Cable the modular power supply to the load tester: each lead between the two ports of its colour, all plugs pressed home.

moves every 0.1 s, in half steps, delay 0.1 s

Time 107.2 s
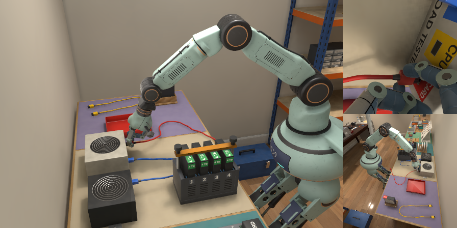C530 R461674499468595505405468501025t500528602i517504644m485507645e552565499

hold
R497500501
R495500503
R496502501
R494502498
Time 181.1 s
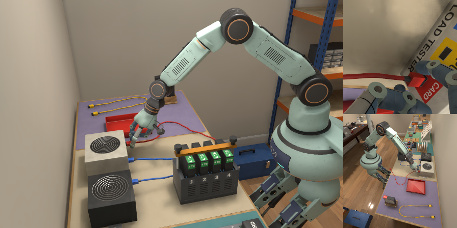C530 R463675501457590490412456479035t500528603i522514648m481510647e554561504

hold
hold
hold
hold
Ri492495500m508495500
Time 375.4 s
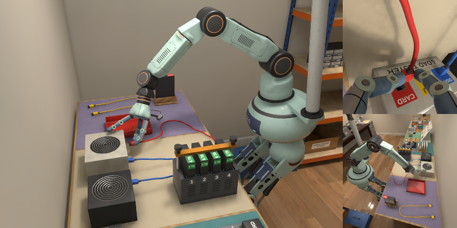C530 R462674504478579443497441420078t500500643i513525654m402556627e540569555

R494498498
R486498498
R484500497
R488500498
R492500498
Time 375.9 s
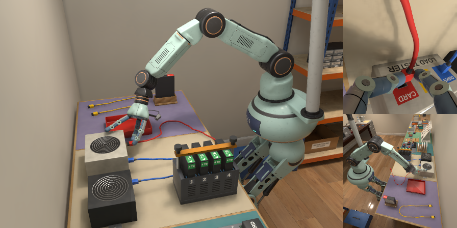C530 R459674503478579443497441420078t500500643i513525654m402556627e539571555

R498500499
hold
hold
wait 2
R498500499498504499500
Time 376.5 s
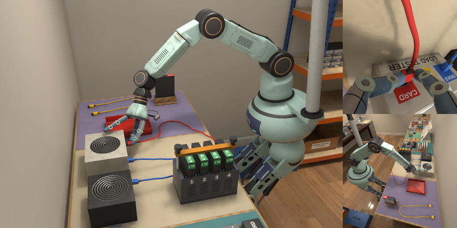C530 R459674503478579443497441420078t500500643i513525654m402556627e539571555

R498500499499506497500
R496500499
R494500498
R494500498
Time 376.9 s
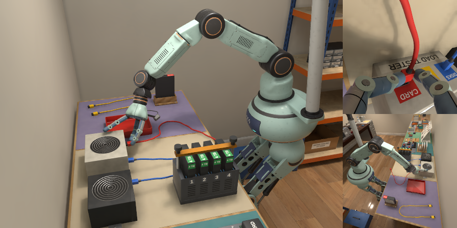C530 R458674503478579443494440420078t500500643i513525654m402556627e538571555

R492500499
hold
hold
hold
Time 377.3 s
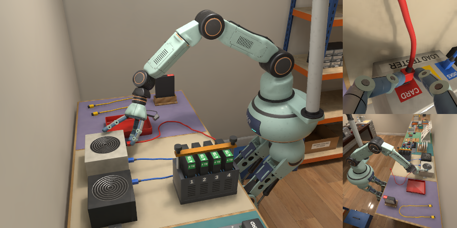C530 R457674503478579443494440420078t500500643i514524654m402556627e538572555

hold
R497500497501504498500
R499500497501508496500
R497500497502510494500
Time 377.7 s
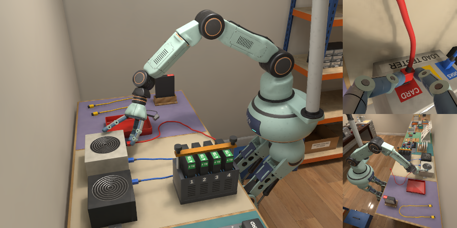C530 R458674503478580444491441420078t500500643i514524654m402556627e538571554

R497500495502508494500
R496500494501506496500
R493500496501506498500
hold
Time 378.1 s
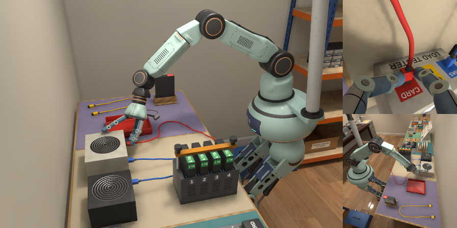C530 R457673503478581446485442420075t500503641i511517653m402556627e539571554

Rt500489506
hold
hold
hold
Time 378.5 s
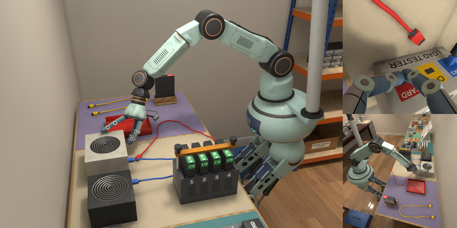C530 R457674502477581446485442420068t500494646i504506650m402556627e538571554

hold
Rt500485500i513504501
Ri514503501
Ri513504501
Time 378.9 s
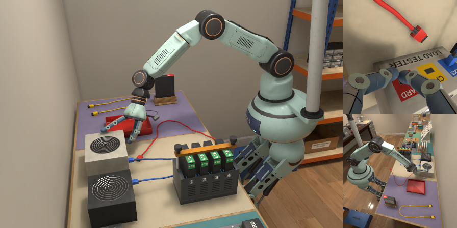C530 R457674502477581446485442420078t500482647i508506649m402556627e538571554

Ri512506499
Ri508504498
Ri505503498
hold
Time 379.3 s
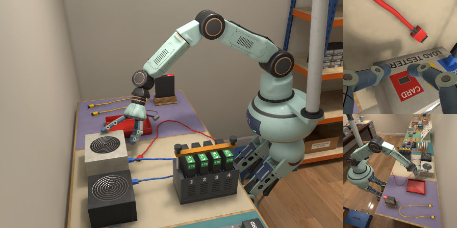C530 R457674502477581446485442420089t500478647i519511648m402556627e538571554

hold
hold
R514496502501496503500
R528494505505490504500
R528494503510478508500
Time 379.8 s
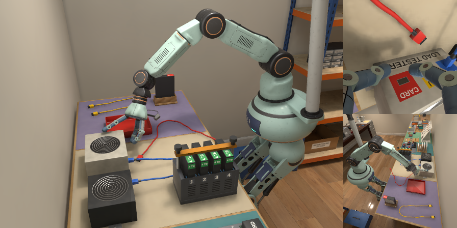C530 R460673503478581446489443419089t500478647i519511647m402556627e540569554

R521496499515468511500
R516498495517464514500
R519496494517462514500
R520496492514464515500
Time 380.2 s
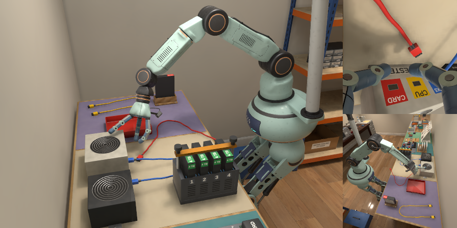C530 R464672502483585451516453413089t500478647i519511647m402556627e542567552

R518498489513462519500
R517502487512462521500
R516504484510462520500
R512502483508464520500
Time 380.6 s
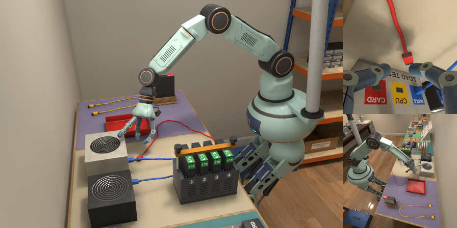C530 R468672499484587453547465419089t500478647i519511647m402557627e543565550

R508504484507468517500
R508504484504474514500
R505504485503480511500
R502502492
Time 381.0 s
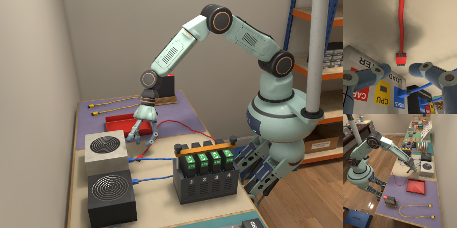C530 R470673496483587453566474429089t500478647i519511647m402556627e544565549

hold
R500500500500500500500
hold
Rm504498503
Rm515492513
Rm524486518
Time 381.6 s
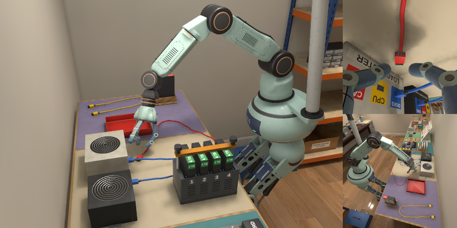C530 R470673496483587453567475430086t500478647i519511647m407554631e544565549

Rm523486515
Rm526484513
Rm526485509
Rm524487506
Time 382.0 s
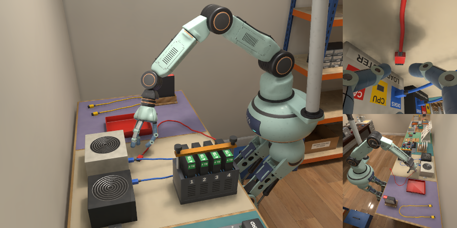C530 R470673496483587453567475430063t500477647i519511647m436536649e544565549

Rm518490502
Rm513493499
Rm510494498
Rm510494497
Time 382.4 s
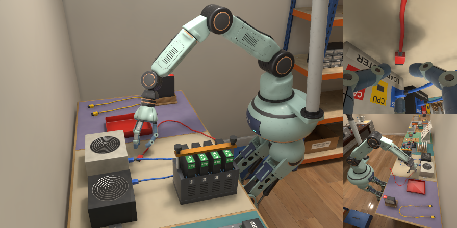C530 R470673496483587453567475430048t500477647i519511647m456525650e544565549

Rm509495496
Rm507496497
R499502497
R495510484508504496500
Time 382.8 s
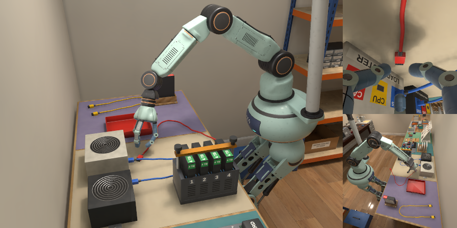C530 R470673495483587453567475430041t500477647i519511647m465520646e544565548

R491520470515506494500
R488528467516508495500
R490532473515508494500
R496530488509504497500
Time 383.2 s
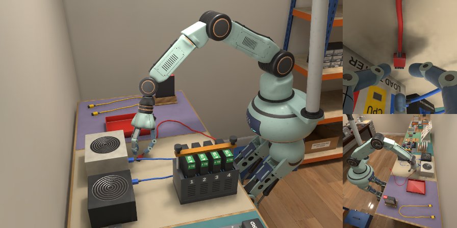C530 R468679490485592464562480424040t500477647i519511647m466520646e542572542

R499526497
R500516500
hold
hold
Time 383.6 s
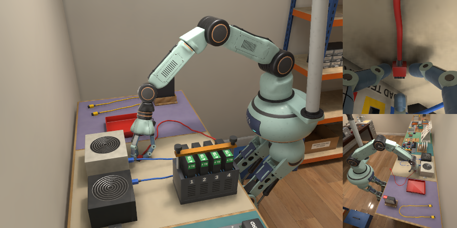C530 R467683489485593466562482424040t500477647i519511647m466520646e541575541

R500500500
R500502500
R500504500
hold
R498502499
hold
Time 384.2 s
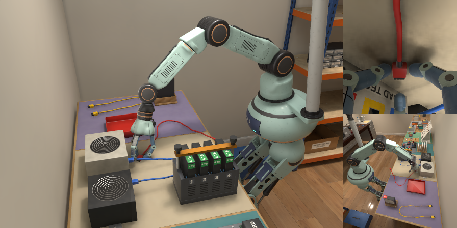C530 R467683489485593466562482424040t500477647i519511647m466520646e540575541

hold
hold
Rt500505500i496497500
Ri492495496
hold
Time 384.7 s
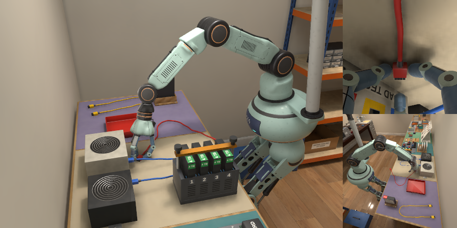C530 R467683489485593466562482424036t500481647i517510647m466520646e540575541

Rt500503500i492495496
Rt500505499i493495496
Rt500507498i493494496
Rt500509497
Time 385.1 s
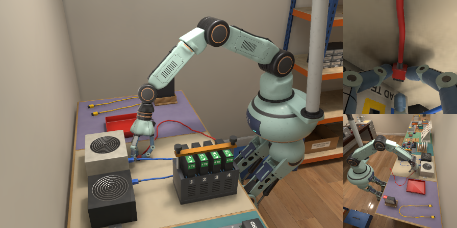C530 R467683489485593466562482424034t500481648i513510645m466520646e540575541

Rt500511496
Rt500511495
hold
hold
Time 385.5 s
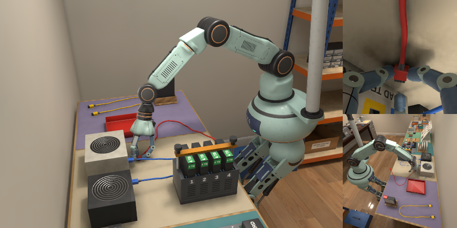C530 R467683489485593466562482424032t500484646i513512645m466520646e540575541

R502476501
R504448501
R503426503501502503500
R499416504504504506500
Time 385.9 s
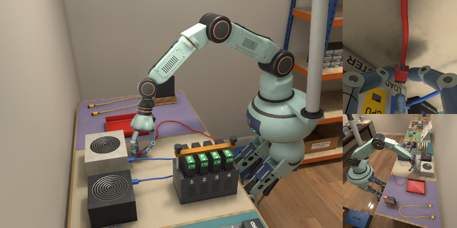C530 R468674490484593466561482423032t500484646i513512645m466520646e544569542

R489412507506506508500
R479418512508506509500
R460438527508506509500
R443460540508506509500
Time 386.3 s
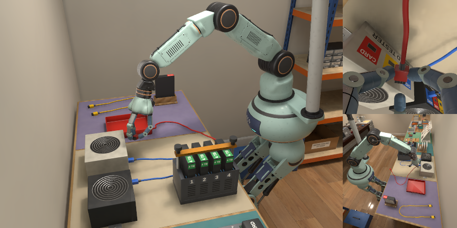C530 R463657493477593472559490420032t500484646i513512645m466520646e548562544

R438482547508506509500
R441498546506504508500
R458512532504502506500
R477518520
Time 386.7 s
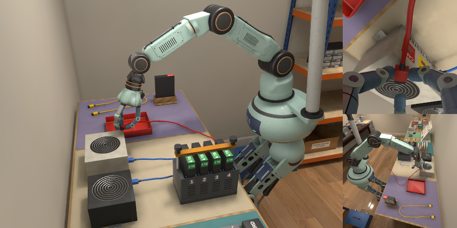C530 R450655503471593477557497418032t500484646i513512645m466520646e544566547

R491512508
R497504503
hold
hold
R499508502497500497500
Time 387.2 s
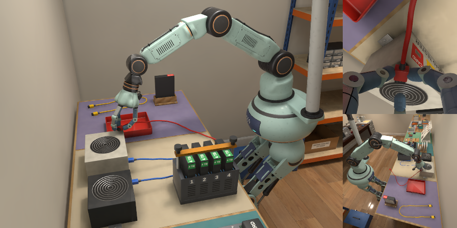C530 R449657504471593477556497417032t500484646i513512645m466520646e543567547

R499512504496500492500
R499512504
R499508502
R502504501
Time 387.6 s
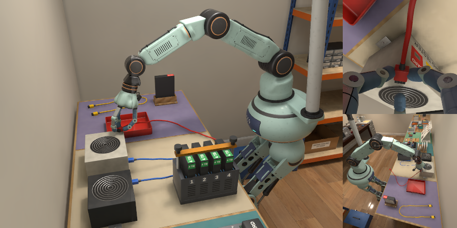C530 R449659504474593475556494418032t500485646i513512645m466520646e541569547

hold
hold
R500506500
R500508500498500499500
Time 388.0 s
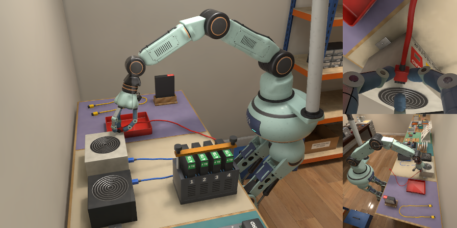C530 R449659504473593475556494418032t500485646i513513645m466520646e541569547

R500510500496500501500
R502512501495500503500
R502512501t500497501
R500512500t500495502
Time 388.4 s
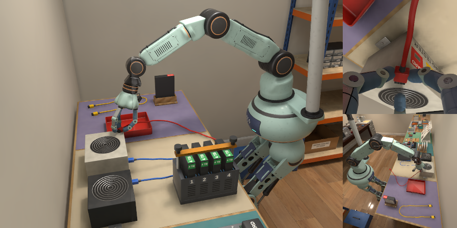C530 R449660504472592473556493418032t500485646i511513644m466520646e542569548

R500512500t500494502
R498506499499500502500
Rt500503499
Rt500508497
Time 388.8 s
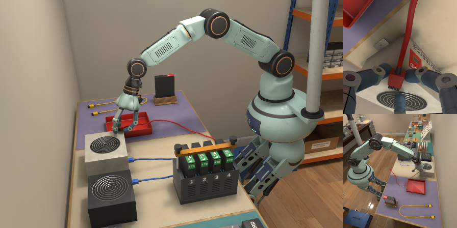C530 R450661504472592473557493418034t500478648i510509643m466520646e542569548

Rt500512496
Rt500512495
R496498499t500512495
Rt500512495
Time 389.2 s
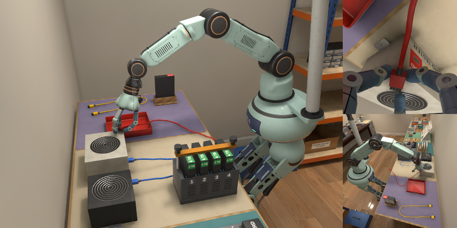C530 R449661505472592473557493418032t500482647i511510644m466520646e542569548

R498494499
R498494499
R500496500t500509496
R500498500
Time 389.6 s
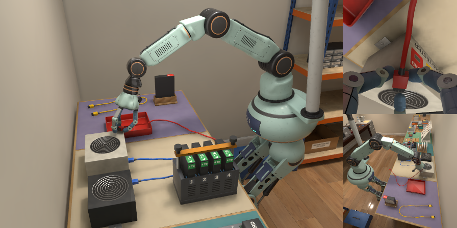C530 R449660504472592473557493418032t500484646i512512645m466520646e542569548

hold
hold
R512500514501494496500
R525502531504490493500
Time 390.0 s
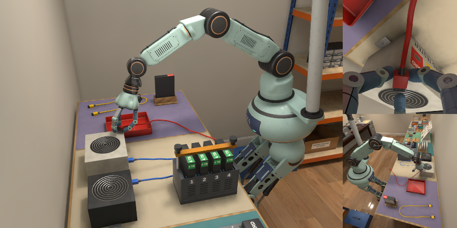C530 R449660505472592472557493418032t500484646i512512645m466520646e542568549

R533512540508486490500
R538526540510482489500
R536538537510480489500
R531544533510480489500
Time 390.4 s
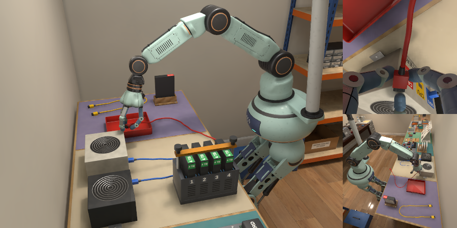C530 R457663513482595475566493425034t500484646i512512645m462520646e542566552

R523556526513480487500t500497500
R515556518512482489500t500496501
R508548509509488492500t500496501
R504536506506492496500t500501500
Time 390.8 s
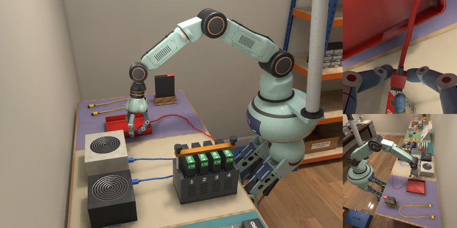C530 R462675518493598481575493434033t500479648i510509643m466520646e538572551

R501518503t500506498
Rt500511496
hold
hold
